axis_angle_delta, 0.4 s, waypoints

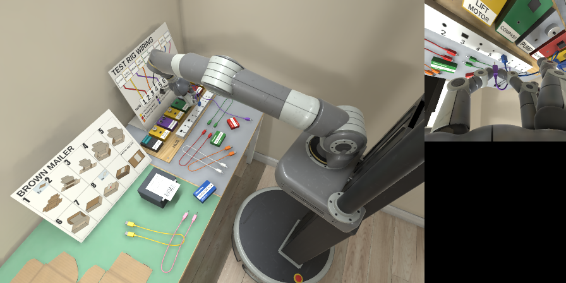R 690 -12 910, -26 -40 -88, 74 -67 9, 5, tips 0 -15 175, 30 94 177, 0 13 177, -30 95 176. Base. Camera 64 595 1777, 37 -44 -82, -76 -65 0

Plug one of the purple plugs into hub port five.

position: -0.2 0.1 0.0; rotation: -0.01 0.00 1.00 35.9; gripper: 0.0; thumb: 0.0 2.1 -1.0; index: 0.0 0.0 0.0; middle: 0.0 -3.4 -1.9; ring: 0.0 0.1 0.0
base: 0.0 0.0 0.0
